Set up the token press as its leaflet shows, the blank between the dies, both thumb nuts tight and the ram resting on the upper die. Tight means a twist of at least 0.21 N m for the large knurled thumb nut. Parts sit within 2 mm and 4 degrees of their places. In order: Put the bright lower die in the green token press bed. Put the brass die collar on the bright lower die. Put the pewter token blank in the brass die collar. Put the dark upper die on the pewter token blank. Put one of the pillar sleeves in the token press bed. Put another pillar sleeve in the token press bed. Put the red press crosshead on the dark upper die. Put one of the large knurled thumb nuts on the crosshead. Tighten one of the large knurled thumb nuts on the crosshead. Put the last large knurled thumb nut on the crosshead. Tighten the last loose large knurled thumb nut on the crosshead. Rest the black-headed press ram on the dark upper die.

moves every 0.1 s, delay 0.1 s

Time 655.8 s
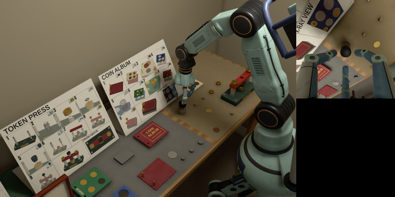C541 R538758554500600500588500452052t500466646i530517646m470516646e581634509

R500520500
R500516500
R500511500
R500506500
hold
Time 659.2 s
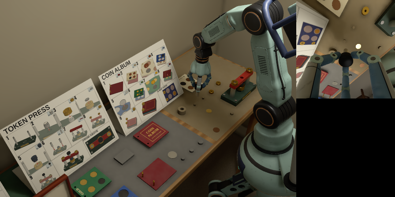C541 R558748564499600500576500435030t500478646i520511646m480512645e592630505

R545484521500513499500
R545484522501513499500
R544484521501513499500
R545484521500513499500
R545484522500513499500
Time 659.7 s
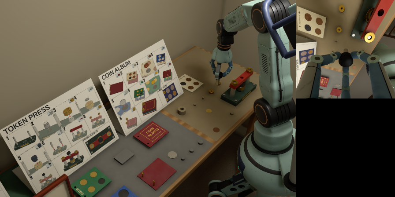C541 R583739575499600500557501418030t500478646i520511646m480512645e598628504

R544485522500512499500
R543489521500512499500
R541494519500512499500
R534503516500510499500
R525510513500507499500
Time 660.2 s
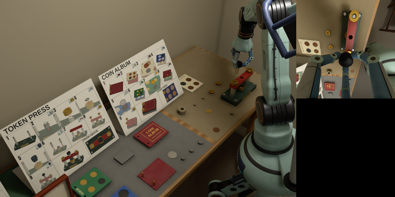C541 R607733587499600500537500407030t500478646i520511646m480512645e602628510

R514513507500505499500
R505512503
R501507500
R500502500
hold
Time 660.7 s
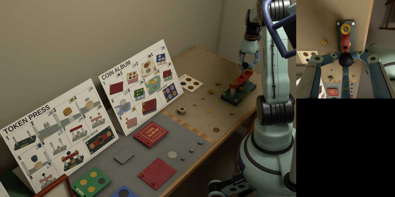C541 R614738590500600500529500404030t500478646i520511646m480512645e603630517

hold
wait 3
R500506500
R500512501
R500511501
R500508501
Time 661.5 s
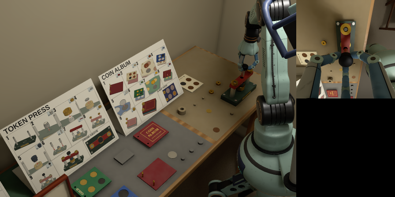C541 R614741590500600500529500404030t500478646i520511646m480512645e603630518

R500510500
R500512500
R500512499
R500511499
R500507500
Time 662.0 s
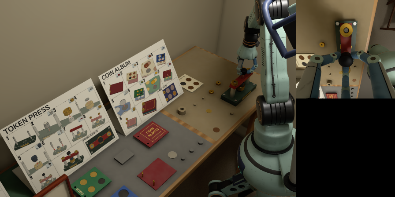C541 R614747590500600500529500404030t500478646i520511646m480512645e603632522

Rm517490492
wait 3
Rt500507497i491494496m509495496
R500499500t500501500i499500500m501500500
Rt500498500i502501500m498501500
Rt500496500i503502500m497502500
Rt500493500i505503500m494503500
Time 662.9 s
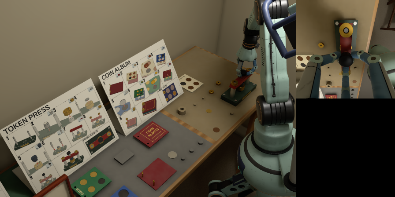C541 R614749590500600500529500404033t500476646i522512646m479512646e603632523

Rt500493500i506503500m494503500
Ri504502501m496502501
R500496500t500492501i507504501m493504501
R500487500t500488501i510506501m490506501
R502477498i509506500
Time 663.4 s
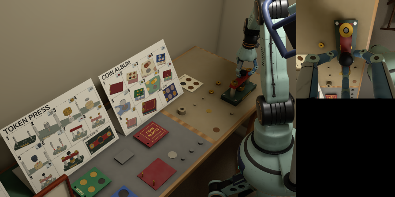C541 R614748590500600500529500404049t500468646i528516647m472516646e603632522

R507470493
R513467488
R518468483
R520474481
R519481482
